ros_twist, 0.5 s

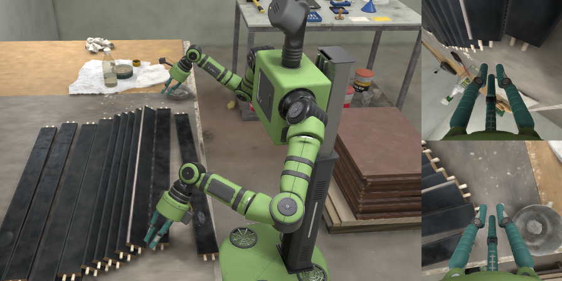R 406 -538 75, 56 -12 -82, 8 -98 20, 21. L 553 346 73, 57 30 -77, -67 -37 -64, 19. Camera 587 1190 1011, -19 -80 -57, -98 21 3

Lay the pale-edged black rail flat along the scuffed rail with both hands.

right_twist: {linear: {x: 0.038, y: 0.045, z: -0.010}, angular: {x: 0.31, y: -0.21, z: -0.34}}
right_gripper: {position: 0.018}
left_twist: {linear: {x: 0.000, y: 0.000, z: 0.000}, angular: {x: 0.00, y: 0.00, z: 0.00}}
left_gripper: {position: 0.019}
